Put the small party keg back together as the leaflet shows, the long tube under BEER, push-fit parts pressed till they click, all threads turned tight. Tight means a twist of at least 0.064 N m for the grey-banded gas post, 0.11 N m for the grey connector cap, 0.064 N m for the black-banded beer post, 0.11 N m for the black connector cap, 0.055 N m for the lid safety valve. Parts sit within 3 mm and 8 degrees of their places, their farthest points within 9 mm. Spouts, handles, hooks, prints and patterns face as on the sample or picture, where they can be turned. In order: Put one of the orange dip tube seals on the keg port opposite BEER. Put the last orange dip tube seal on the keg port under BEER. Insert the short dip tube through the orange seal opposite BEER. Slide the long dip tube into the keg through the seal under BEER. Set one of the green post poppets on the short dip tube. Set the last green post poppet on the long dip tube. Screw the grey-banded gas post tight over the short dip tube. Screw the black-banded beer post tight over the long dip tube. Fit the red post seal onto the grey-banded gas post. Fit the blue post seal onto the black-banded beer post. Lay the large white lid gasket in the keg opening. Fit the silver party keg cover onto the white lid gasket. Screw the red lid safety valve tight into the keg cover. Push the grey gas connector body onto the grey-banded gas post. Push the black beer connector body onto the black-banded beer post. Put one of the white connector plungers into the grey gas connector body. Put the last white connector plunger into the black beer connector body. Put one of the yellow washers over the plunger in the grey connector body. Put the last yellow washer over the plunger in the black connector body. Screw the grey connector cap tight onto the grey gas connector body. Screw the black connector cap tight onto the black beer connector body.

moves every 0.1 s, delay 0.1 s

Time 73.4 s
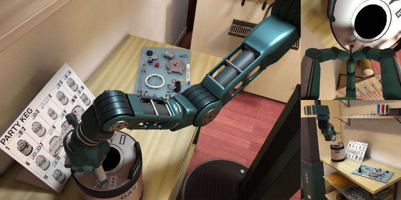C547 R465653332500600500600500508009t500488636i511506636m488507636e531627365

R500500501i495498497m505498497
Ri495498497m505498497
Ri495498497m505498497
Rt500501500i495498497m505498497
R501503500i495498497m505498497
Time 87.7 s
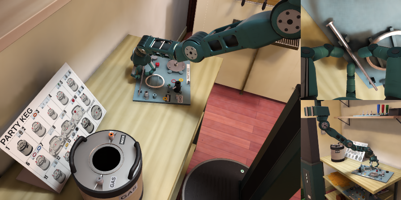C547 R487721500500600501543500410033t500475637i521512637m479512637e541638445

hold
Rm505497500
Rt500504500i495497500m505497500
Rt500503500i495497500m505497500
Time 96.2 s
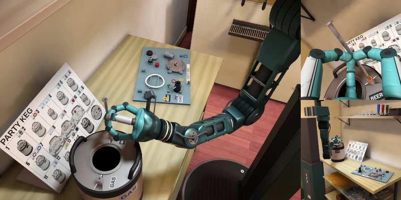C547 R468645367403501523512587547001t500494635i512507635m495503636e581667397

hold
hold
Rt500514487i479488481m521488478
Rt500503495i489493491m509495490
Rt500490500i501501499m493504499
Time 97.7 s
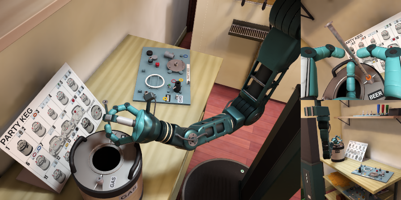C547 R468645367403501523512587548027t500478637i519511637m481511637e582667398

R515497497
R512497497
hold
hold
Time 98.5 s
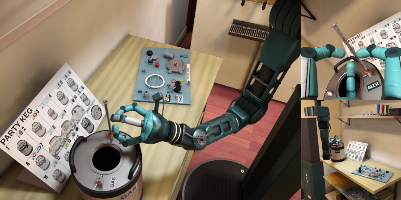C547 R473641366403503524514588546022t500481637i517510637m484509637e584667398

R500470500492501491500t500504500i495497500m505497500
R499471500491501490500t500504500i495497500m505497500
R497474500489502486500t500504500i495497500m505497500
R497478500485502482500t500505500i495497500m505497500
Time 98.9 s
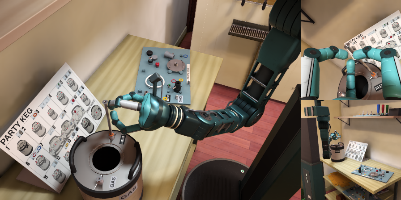C547 R473629366405517524525590536009t500486637i511506637m489506637e577666393

R497483499483501479500t500505500i495497500m505497500
R497490499482500478500t500505500i495497500m505497500
R496495500482500478500t500505500i496498499m504498499
R495496500482500477500t500503498i494497496m506497496
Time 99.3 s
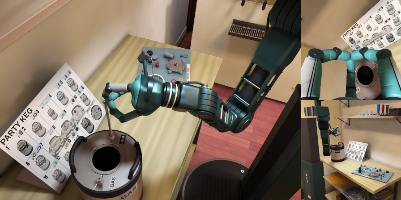C547 R472624366415549518552584514000t500491638i507504639m493504639e562660383

R495495501483500477500t500503497
R495495501484500476500t500503497
R494496501485500475500
R493496502486500475500
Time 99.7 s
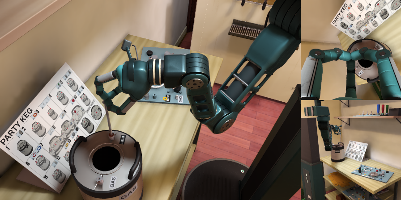C547 R470623366436576503576564497000t500492637i507504639m493504639e543648377

R493497502489500475500
R493497501493501476500
R494500500497501480500
R495505500499501485500
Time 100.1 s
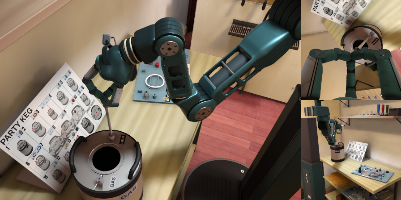C547 R468622366465593492593534489000t500492637i507504639m493504639e528634378

R497507500500500491500
R499504500
hold
hold
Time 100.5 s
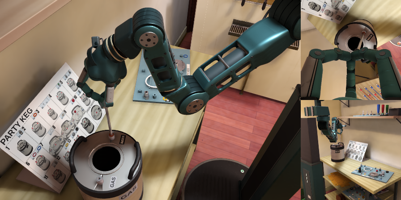C547 R467624366476597492597523489000t500492637i507504639m493504639e526632379

R500501500
R501508500
R501516501501500500500
R501522501
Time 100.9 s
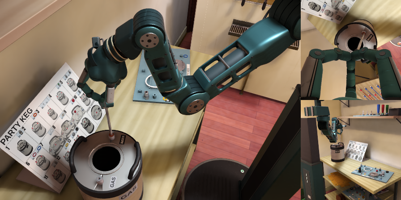C547 R468626366475597492597524489000t500492637i507504639m493504639e528634379

R501524501501500499500
R501526500501500498500
R500527500
R499527500500501498500
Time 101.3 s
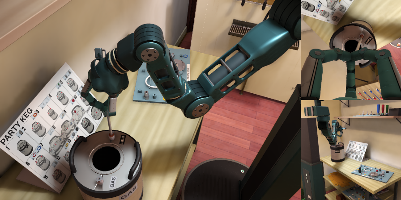C547 R468636366477597494597522490000t500492637i506504638m493504638e532640381

R499527500
R500526501500500498500
R500527501
R500526500501500499500t500502498
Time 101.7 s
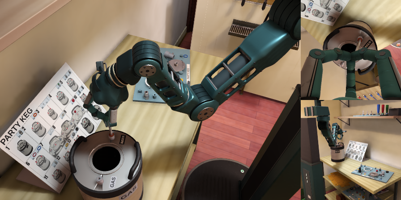C547 R468646366479598494597520489000t500492637i506504638m493504638e537645383

R500527500501500499500m505497496
R500526500500500498500i496498497
R499526500500500498500m504498497
R499524500
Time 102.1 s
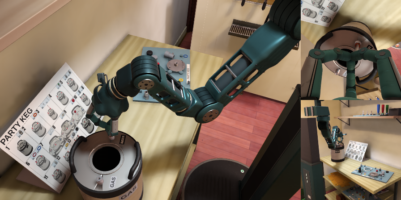C547 R468657366482598495598518489000t500492636i506504637m493504638e541649385

R500521500501500499500m504498497
R500514500
hold
hold
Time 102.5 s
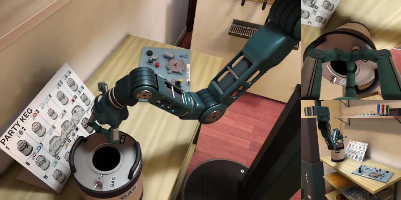C547 R468664366483598496598516490000t500492636i506504637m493504638e544651385

Ri497498497
Rt500502499m503498497
hold
R500498501
R500496501500500499500
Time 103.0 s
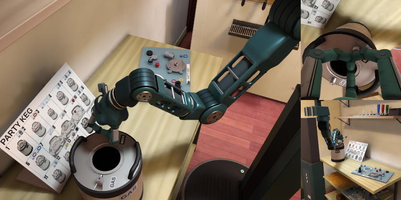C547 R468664366483598496598517490000t500492636i507504637m493504637e544651385

R501496502501500495500
R502498503502500491500
R502499503503500489500
R502500503503500489500
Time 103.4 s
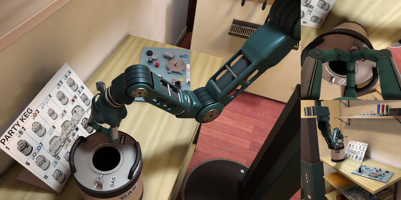C547 R469663367493600498599507490000t500492636i507504637m493504637e539647385

R502500502502500493500
hold
hold
Rt500501499
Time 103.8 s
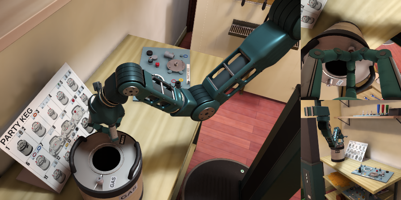C547 R470663368499600500599501490000t500492636i507504637m493504637e537645384

R500500500
R499503500
R499507500
R500509500i497498497
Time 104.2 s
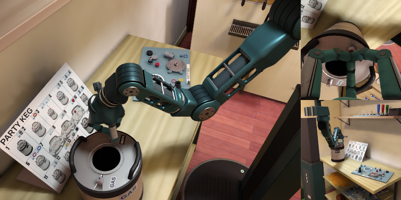C547 R469664368499600500599501490000t500492636i507504637m493504637e537646384

R501508500
R501509500
R500511500m502499498
R500514500
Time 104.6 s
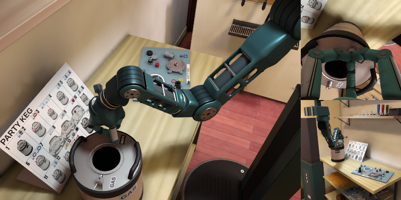C547 R469665368498600500599502490000t500492635i507504635m493504636e538646384

R500517500i497498499
R500519500
R500522500
hold
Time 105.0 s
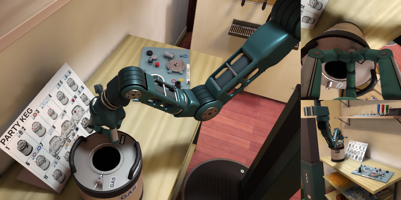C547 R469666368497600499599503490000t500493633i507504634m493504634e539647385

Ri497498501
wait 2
R500513500t500499502i499499501m501500501
R500505501t500493503i505503502m495503502
R500496505501502497500t500487503i511507503m489507503
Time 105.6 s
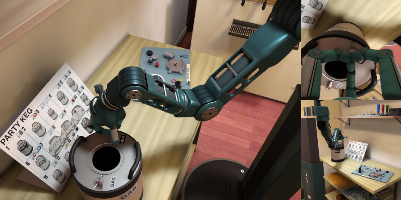C547 R469666368498600500599502490000t500492633i507504634m493504634e538646385

R500487512501504499500t500486504i513508503m487508503
R500486528500509500500t500492501m489506502
R501493544500514500500i504502500m496502500
R501505555500518500500
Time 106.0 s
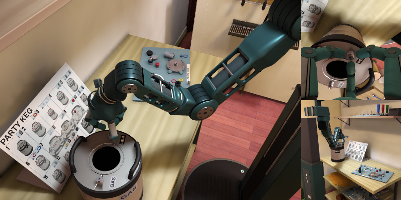C547 R469662376500600500598500481028t500479637i519511637m480511637e536646388

R502514558500520500500t500501500i499500500m501499500
R504519559500521500500
R507520558500521500500i499499500
R511520557500520500500m501499500
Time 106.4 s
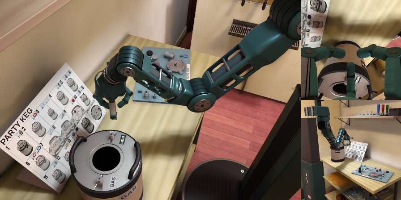C547 R470668399500600500589500454026t500479636i519511636m481511636e539650399

R515520556501520500500
R517520555501521500500
R519521555501521500500t500501500i499499500
R522521554500521500500
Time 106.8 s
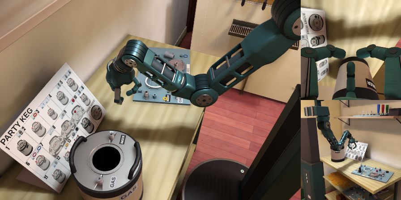C547 R476676422500600500572500431025t500479636i518511636m482510636e545654408

R525521552500521500500m501500500
R527520551501521500500
R530520550501522500500
R533520548501522500500
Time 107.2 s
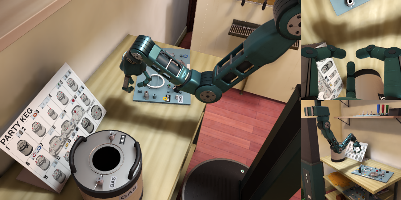C547 R486684444499600500548500412024t500480636i517510636m483510636e552657415

R536521546500522500500
R538521543500522500500
R540520542501523500500
R543521539501523499500
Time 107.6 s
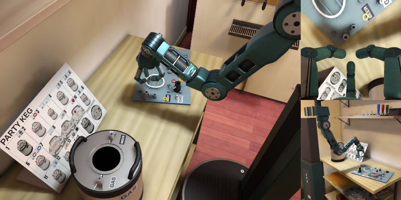C547 R500693463499600500518500402023t500480636i517510636m483510636e560660420

R544520537500523499500
R546521534500523500500
R547520532501523500500
R546521527501521500500
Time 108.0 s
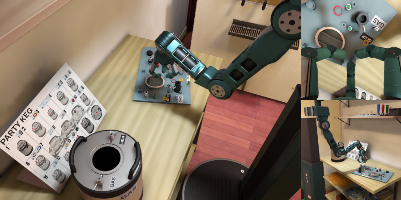C547 R518701478499600500485499401023t500480636i517510636m483510636e568662423

R539521521500518499500
R526524513500512499500
R512524506501506499500
R504516501501502500500
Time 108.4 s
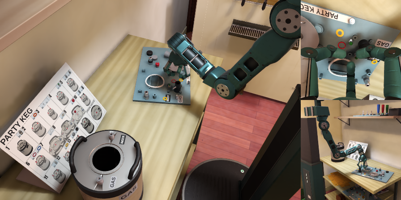C547 R532711486499600500464499407023t500480636i517510636m483510636e572663423

hold
hold
hold
R500509499
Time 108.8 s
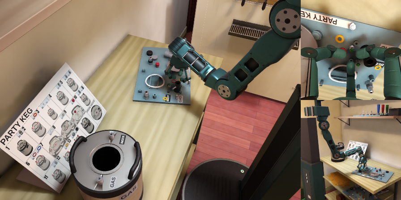C547 R533713486499600500463500407023t500480636i517510636m483510636e573663423

R500518498499500499500
R500521498
R500517500
R500510500
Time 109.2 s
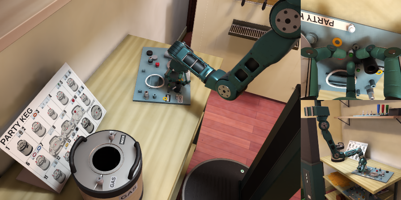C547 R533720486500600499463500407023t500480636i517510636m483510636e573663423

hold
R500500500
hold
Rt500502500i498499500m502499500
Rt500505500i496498500m504498500
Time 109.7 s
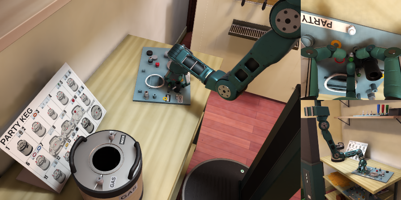C547 R533722486500600500463500407023t500480636i517510636m483510636e573663423

Ri496498500m504498500
Rt500504500i496498500m504498500
Rt500504500i496498500m504498500
Rt500504500i496498500m504498500
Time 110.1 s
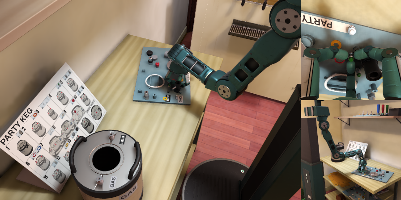C547 R533722486500600500463500407013t500486636i513507636m487507636e573663423

Rt500504500i496498500m504498500
Rt500500499i499499499m501499499
Rt500502498i496498497m504498497
Rt500502497i496497496m504498496
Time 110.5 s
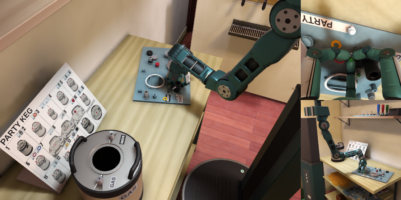C547 R533721486500600500463500407009t500487637i511507637m489506637e573663423

hold
hold
R498487499500499500500t500502499m503498498
R494475498500497500500
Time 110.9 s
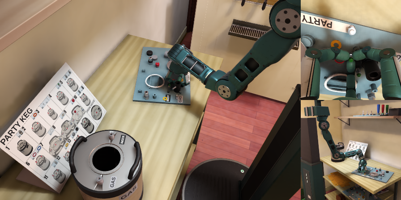C547 R533721486500600499463500407008t500488636i511506636m489506636e573663423

R482466493500493500500
R469466487500488500500
R456469480500483500500
R450474475500480500500
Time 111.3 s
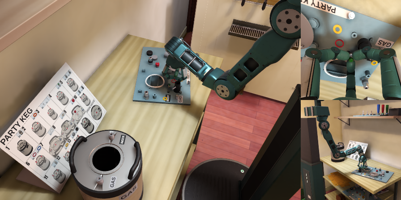C547 R524708482500600500475500403008t500488636i511506636m489506636e568662423

R448477470500478500500
R449478467499478500500
R452479465499479500500
R454479462499479500500
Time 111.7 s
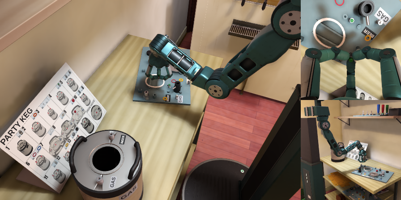C547 R503698469501600500505500400008t500488636i511506636m489506636e558659421

R456479459500480500500
R458478457500480501500
R461479454499480501500
R464479453499480501500
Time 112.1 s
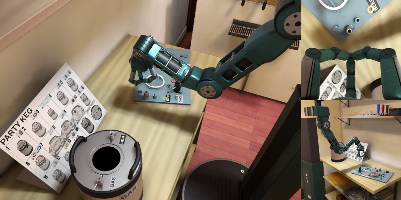C547 R486690452501600500534500406008t500488636i511506636m489506636e549655416

R466478451500480500500
R469478449500481500500
R471478447499481500500
R474479446499481500500
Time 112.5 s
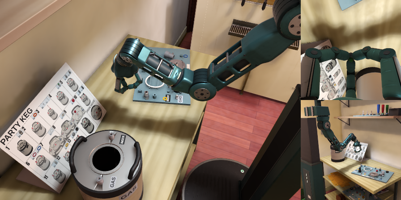C547 R472681431501600501558500419008t500488636i511506636m489506636e541651408

R477479445499481501500
R480478443500482501500
R483478443500482500500
R486478442499482500500
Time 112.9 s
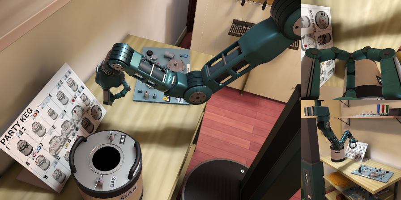C547 R463672408500600501578500437008t500488636i511506636m489506636e534645399

R489479441499482500500
R491479441499483500500
R494478440500483500500
R497478440500483500500
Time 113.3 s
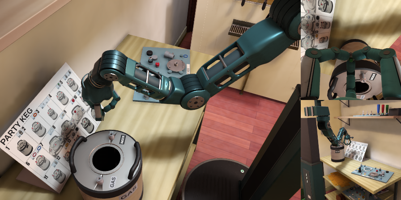C547 R459663384500600500591500458008t500488636i511506636m489506636e530639388

R500482439499482500500
R502486439499482500500
R505492438499483500500
R508496438499483500500
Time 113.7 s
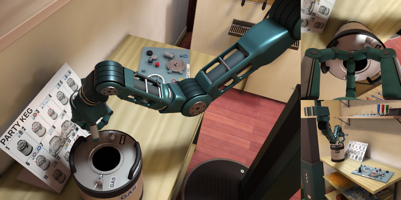C547 R460656359501600500598500482008t500488636i511506636m489506636e529633376

R511499442499484500500
R512500448500485501500
R510505461500489501500
R507508474499493500500
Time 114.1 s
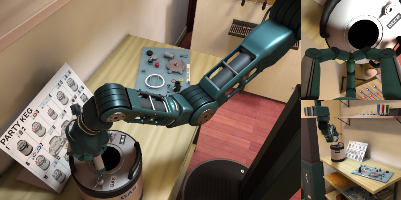C547 R465656336500600501600500504008t500488636i511506636m489506636e532631366

R503506488499497500500
R501502497
hold
hold
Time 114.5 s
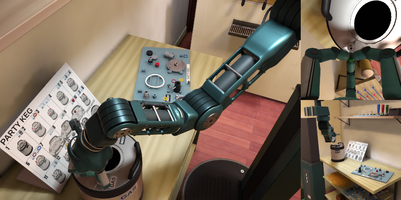C547 R466658331500600500600500509008t500488636i511506636m489506636e533631365

R500500500
hold
R500504501
R499511501502499499500
R499514501503500499500
